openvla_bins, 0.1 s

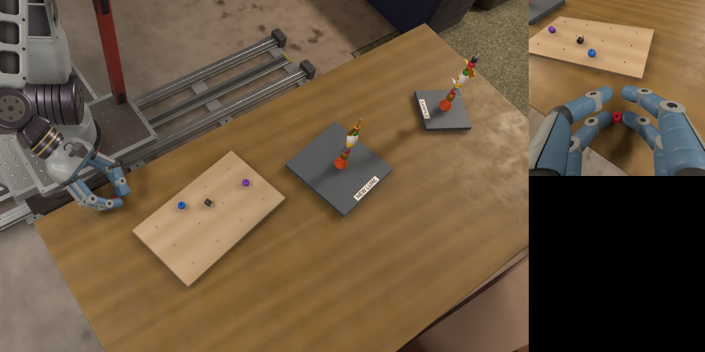R -295 40 1084, 67 62 41, -41 77 -49, 9, tips 18 -12 147, 18 13 147, -18 14 147, -18 -14 148. Camera 1011, 11 -50 -86

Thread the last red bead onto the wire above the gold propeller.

128 128 128 128 128 128 0 128 129 128 128 127 128 128 130 128 128 126 128
